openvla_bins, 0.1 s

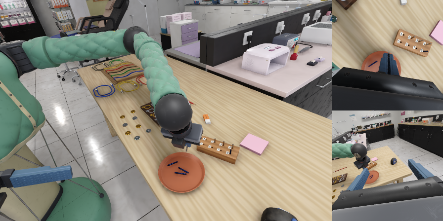R -141 124 214, 95 -6 31, 30 46 -84, 110. L 70 108 574, 26 50 83, 91 16 -38, 4. Camera 511, -10 -81 -57

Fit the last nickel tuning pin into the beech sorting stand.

128 128 128 128 128 128 255 135 124 132 146 144 127 0
